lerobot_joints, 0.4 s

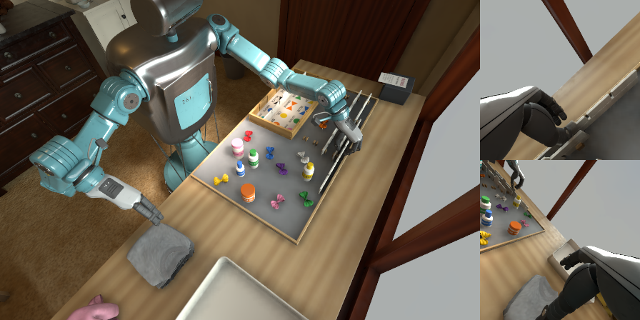R joints 12 64 47 122 81 -102 6, 417 -458 212, 0 0 -100, 99 17 0, 96, tips 15 -12 123, 21 106 124, 4 106 125. L joints 81 2 -31 50 16 -75 22, 763 134 77, -1 0 -100, -100 0 1, 16, tips 15 -31 124, 21 -62 125, 4 -62 125. Torso joints 155. Base. Camera 807 -487 763, -39 44 -81, 81 59 -7
{"right_j1.pos": 12.3, "right_j2.pos": 64.5, "right_j3.pos": 47.3, "right_j4.pos": 121.9, "right_j5.pos": 81.3, "right_j6.pos": -101.7, "right_j7.pos": 5.7, "right_grip.pos": 100, "right_thumb_x.pos": 15.0, "right_thumb_y.pos": -12.0, "right_thumb_z.pos": 123.1, "right_index_x.pos": 21.2, "right_index_y.pos": 105.6, "right_index_z.pos": 124.2, "right_middle_x.pos": 4.1, "right_middle_y.pos": 106.3, "right_middle_z.pos": 125.3, "left_j1.pos": 81.4, "left_j2.pos": 2.5, "left_j3.pos": -30.7, "left_j4.pos": 50.1, "left_j5.pos": 16.5, "left_j6.pos": -74.9, "left_j7.pos": 22.2, "left_grip.pos": 16, "left_thumb_x.pos": 15.2, "left_thumb_y.pos": -31.4, "left_thumb_z.pos": 124.4, "left_index_x.pos": 20.9, "left_index_y.pos": -62.0, "left_index_z.pos": 125.1, "left_middle_x.pos": 3.8, "left_middle_y.pos": -62.0, "left_middle_z.pos": 124.8, "t1.pos": 154.6, "forward.pos": 0.0, "left.pos": 0.0, "turn_left.pos": 0.0}

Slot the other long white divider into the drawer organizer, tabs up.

{"right_j1.pos": 12.3, "right_j2.pos": 64.4, "right_j3.pos": 47.3, "right_j4.pos": 121.9, "right_j5.pos": 81.3, "right_j6.pos": -101.7, "right_j7.pos": 5.7, "right_grip.pos": 100, "right_thumb_x.pos": 15.0, "right_thumb_y.pos": -12.0, "right_thumb_z.pos": 123.1, "right_index_x.pos": 21.2, "right_index_y.pos": 105.6, "right_index_z.pos": 124.3, "right_middle_x.pos": 4.0, "right_middle_y.pos": 106.3, "right_middle_z.pos": 125.3, "left_j1.pos": 80.3, "left_j2.pos": 2.4, "left_j3.pos": -30.8, "left_j4.pos": 49.4, "left_j5.pos": 16.1, "left_j6.pos": -73.1, "left_j7.pos": 22.3, "left_grip.pos": 16, "left_thumb_x.pos": 15.3, "left_thumb_y.pos": -31.0, "left_thumb_z.pos": 124.4, "left_index_x.pos": 20.9, "left_index_y.pos": -62.0, "left_index_z.pos": 125.1, "left_middle_x.pos": 3.8, "left_middle_y.pos": -62.1, "left_middle_z.pos": 124.8, "t1.pos": 154.7, "forward.pos": 0.0, "left.pos": 0.1, "turn_left.pos": 0.0}
